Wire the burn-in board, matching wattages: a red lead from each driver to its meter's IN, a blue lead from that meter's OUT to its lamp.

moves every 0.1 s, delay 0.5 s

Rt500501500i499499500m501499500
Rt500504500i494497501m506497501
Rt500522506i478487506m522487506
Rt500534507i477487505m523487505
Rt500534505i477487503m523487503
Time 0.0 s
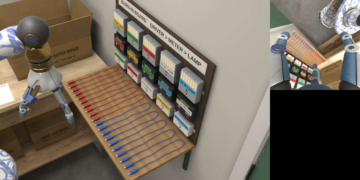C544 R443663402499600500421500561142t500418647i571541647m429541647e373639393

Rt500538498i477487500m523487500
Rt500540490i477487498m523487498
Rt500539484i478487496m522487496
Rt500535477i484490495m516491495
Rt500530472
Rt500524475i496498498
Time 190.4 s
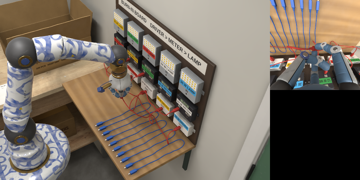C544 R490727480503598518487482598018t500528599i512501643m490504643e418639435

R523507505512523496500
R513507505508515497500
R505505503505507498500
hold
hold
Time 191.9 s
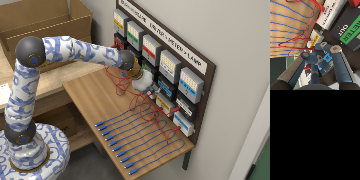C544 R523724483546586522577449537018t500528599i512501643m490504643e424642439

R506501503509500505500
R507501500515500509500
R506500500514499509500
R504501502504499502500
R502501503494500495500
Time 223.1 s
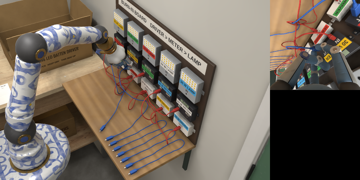C544 R494724525543586527571449549018t500528599i511503643m489503644e422642445

R509500506
R508500505499501499500
R507501505494500496500
R506500506490500494500
R505501505497500498500
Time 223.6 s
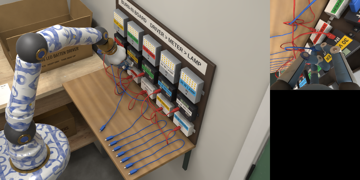C544 R495724525544585528572448545018t500528599i511503643m489503644e422642446

R506500502508500505500
R506501498515500509500
R506501499515500509500
R504500501504500502500
R502500502493500495500
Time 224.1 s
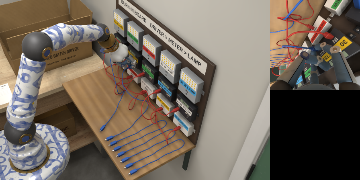C544 R498724528549585520570448549018t500528599i511501642m489500643e425644451

R500501503492500495500
hold
R503500501499500499500
hold
hold
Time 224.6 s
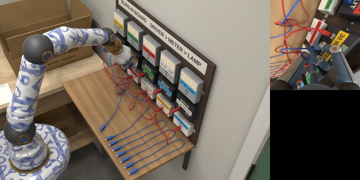C544 R499724528542585532575448542018t500528599i511499642m489499643e427644446

Rt500500503i504503499m496503499
Rt500500502i506504499m494504499
Rt500499499i506504499m494504499
Ri506504499m494504499
Ri504506503m496506502
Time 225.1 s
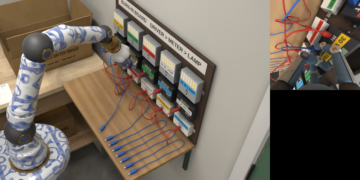C544 R499724528545585527573448544018t500528599i511499642m489499643e426644449

Ri499504503m500505503
Ri496502502m503503502
Rt500501501i496501502m503501502
Ri499501502m501501502
Rt500501502i500502503m500501503
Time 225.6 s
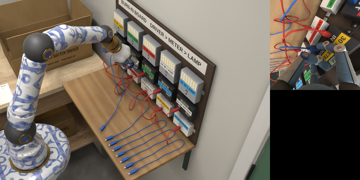C544 R500724528545585527573448544027t500527599i518504640m482504641e426644449

Rt500500502i501501502
Rt500500502
R499499499500499501500
R497495498496496503500
R495490496492490504500
R493487495488478499500
R492486493485467492500
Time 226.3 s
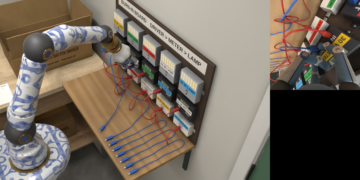C544 R500724528545585527573448544028t500528601i516509646m483509646e426644449

R491487492481457487500
R490491493478450484500
R492495494476447483500e496496488
R494497494475447482500
R497498496475447482500
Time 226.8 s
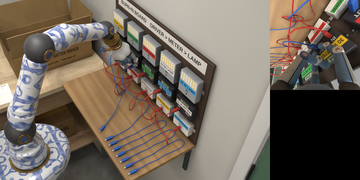C544 R498722527539588525569454556029t500528603i517509646m483509647e427644447

R499499499475447482500
R501500501475447482500
R502502502474447482500
R503504503474448481500
R504506504474449481500
